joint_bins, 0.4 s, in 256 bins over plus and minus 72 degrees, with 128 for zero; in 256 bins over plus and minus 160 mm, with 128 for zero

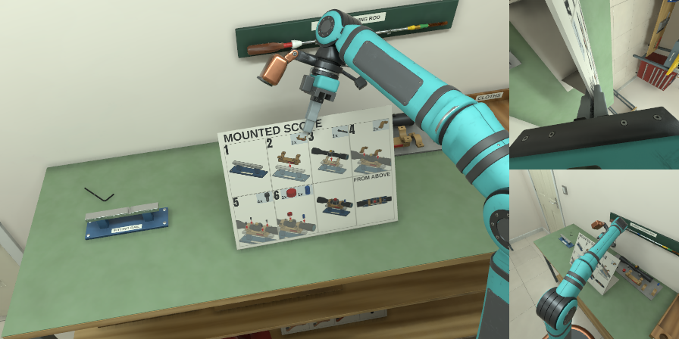R joints -17 8 81 35 109 -61, 606 289 1098, -46 42 -78, -86 -1 51, 3. Base. Camera -146 485 1757, 70 -6 -72, -15 -99 -7

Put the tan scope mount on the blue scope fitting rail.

128 128 127 128 129 129 0 128 128 128
